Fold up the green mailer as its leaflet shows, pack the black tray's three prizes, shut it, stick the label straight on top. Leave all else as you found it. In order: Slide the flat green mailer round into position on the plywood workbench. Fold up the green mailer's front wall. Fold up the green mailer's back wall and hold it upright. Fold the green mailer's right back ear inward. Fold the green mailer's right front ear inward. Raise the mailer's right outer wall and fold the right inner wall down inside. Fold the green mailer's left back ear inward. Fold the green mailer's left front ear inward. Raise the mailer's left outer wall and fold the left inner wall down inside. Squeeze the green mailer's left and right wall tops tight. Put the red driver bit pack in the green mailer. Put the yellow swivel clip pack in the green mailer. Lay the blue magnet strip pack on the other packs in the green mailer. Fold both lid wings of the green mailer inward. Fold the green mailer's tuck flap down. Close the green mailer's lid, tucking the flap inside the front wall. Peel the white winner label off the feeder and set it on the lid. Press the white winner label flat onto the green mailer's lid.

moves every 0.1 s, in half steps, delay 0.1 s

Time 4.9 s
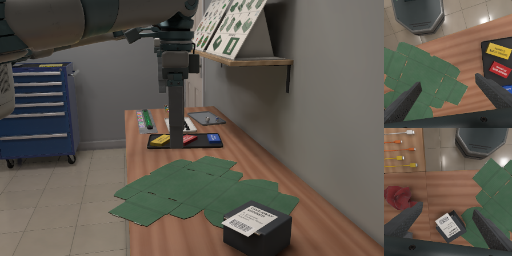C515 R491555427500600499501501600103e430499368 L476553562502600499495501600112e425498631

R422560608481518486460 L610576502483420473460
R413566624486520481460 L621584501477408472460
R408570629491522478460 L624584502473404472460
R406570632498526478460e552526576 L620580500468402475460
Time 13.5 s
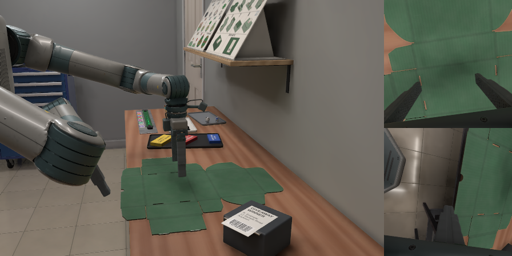C515 R438616488540591508590459516000e442554405 L489611524502600500518500402128e443547596

L498500504
hold
hold
hold
hold
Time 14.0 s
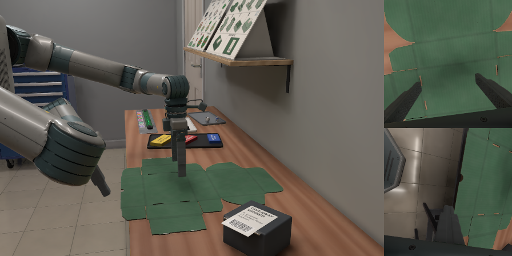C515 R438617488540591508590459516000e442555405 L489612525502600500518500402128e442547596

R513522506 L498528504
R527548513 L499556506
R537572514497500499500e491520501 L497572507501500502500
R538576512e490520499 L499566503
R535554506 L498550501
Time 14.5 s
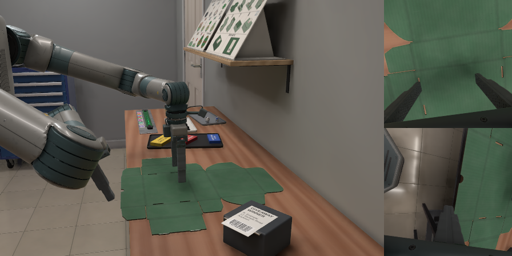C515 R441622489540591507590460516000e441557405 L489618525502600500518500402128e441551596

R527522505 L497534499
R519484504 L497518499
R517456504
R525436506
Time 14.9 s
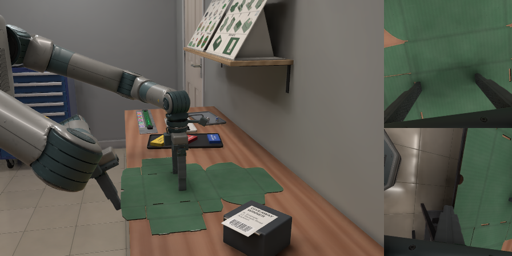C515 R446628490540591506590460516000e441557405 L489624525502600500517500402127e440553595

R536426508502500499500
R552426512
R565430513
R572444516
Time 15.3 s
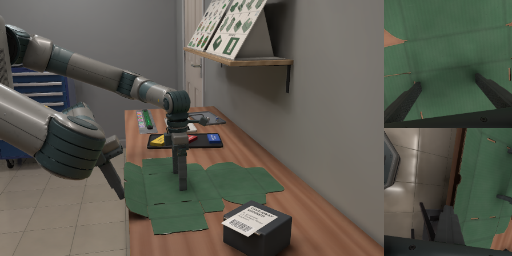C515 R450619491539592507590460516000e444551405 L490624526502600500518500402127e440553595

R573460515
R573480515
R575494514
R572508513e507486507
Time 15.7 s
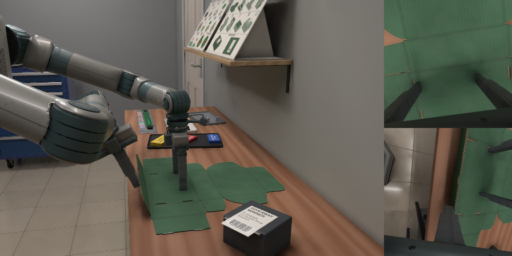C515 R461612493540592507590460516000e446544405 L490624526502600500518500402127e440553595

R569518511
R557522509
R546526506
R536530505
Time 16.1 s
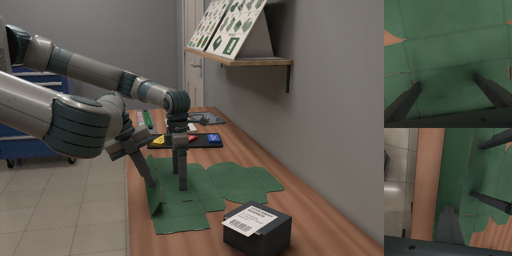C515 R471614495540592507590460516000e447543406 L490624526502600500518500402127e440553595

R531534504
R523530502
hold
hold
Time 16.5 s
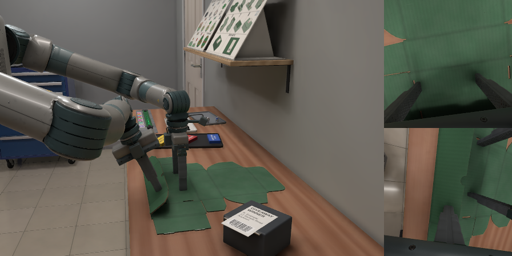C515 R475617496540591507590459517000e447544407 L490624526502600501518500402127e440553595

hold
hold
hold
hold
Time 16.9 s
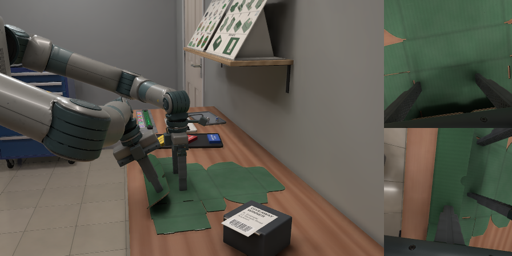C515 R475618496540591507590459516000e447545407 L490624526502600500518500402127e440553595

R509514499
hold
hold
hold
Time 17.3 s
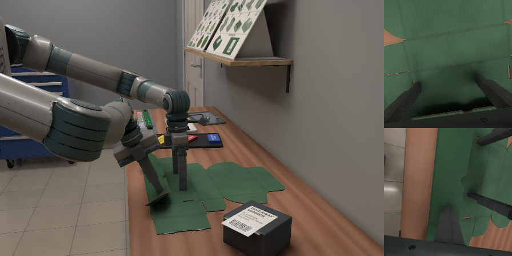C515 R476618496540591507590459516000e447545407 L490624526502600500518500402127e440553595

hold
hold
hold
L493496500501502502460
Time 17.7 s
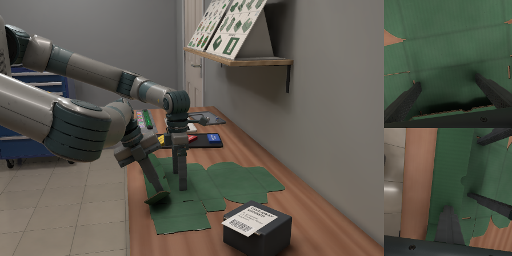C515 R476619496540591507590459516000e447545407 L490624526502600500518500402127e440553595

L493476500498502501460
L493442497488502500460
L497408495475504502474
L500390500461506501500
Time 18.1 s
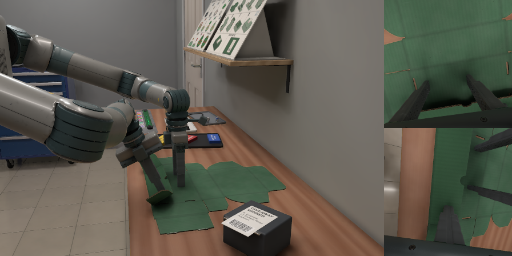C515 R477619496541591507590459516000e447545407 L489621525501600499517499402087e440552597

L504388510447508503500
L510398531440508502500
L516412551437508502500
L520432570436510503500
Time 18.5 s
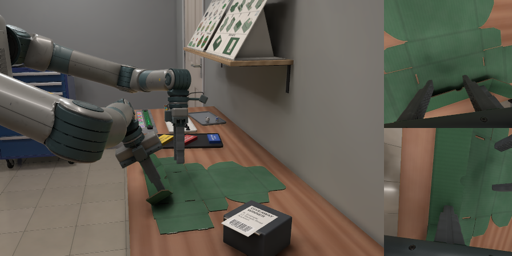C515 R477619496541591507589458516000e447545407 L490605526500597474514475404070e436548609

L525448581436510503500
L528460589436508503500
L528464593436508500500
L528466596436508500500
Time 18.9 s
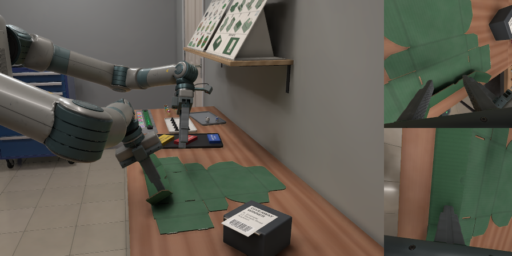C515 R477619496541591507589458516000e447545407 L493595538496582443510443418070e425551622

L528466596436508500500
L528470596436508500500
L526480594437508502500
L522504583446508501500
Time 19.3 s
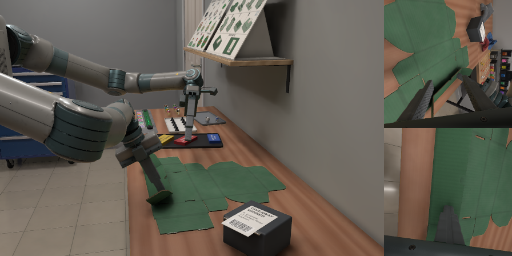C515 R477619496541591507589458516000e447545407 L498590554492557418508419443070e420555625

L518530569458506501500
L510544546474504500500
L503548524486502500500
L497536507
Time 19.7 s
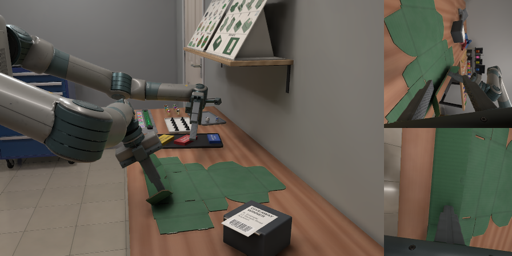C515 R477619496541591507589458516000e447545407 L502593567489533406506406466070e425557617

hold
L496508498
hold
hold
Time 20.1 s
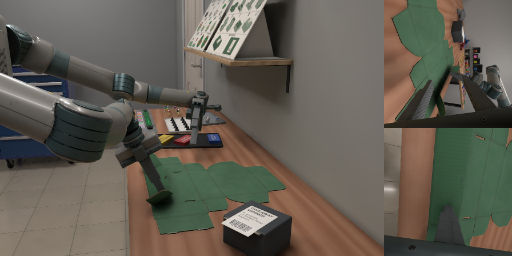C515 R477619496541591507589458516000e447545407 L502597568489531405506405469070e428558613

hold
hold
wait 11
R494492499
R492470498
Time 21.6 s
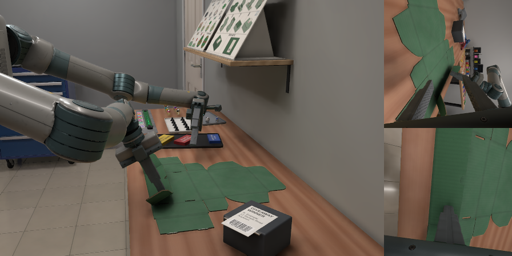C515 R477619496541591507589458516000e447545407 L502598568489531406506405468070e428558613

R480446498502498506500
R466426498506498510500
R450418510513496520500
R438418529522494531540
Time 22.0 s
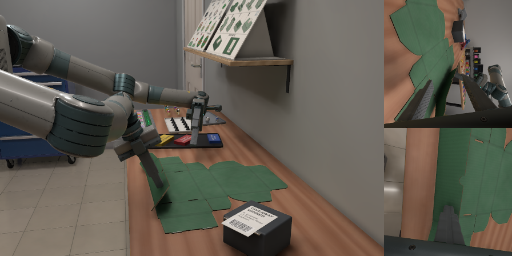C515 R475612496539592508590461516000e448542406 L502598568489531406506405468070e428558613

R434438575529490543500
R436466623534488550500
R445508648535488551500
R456546648532488546500
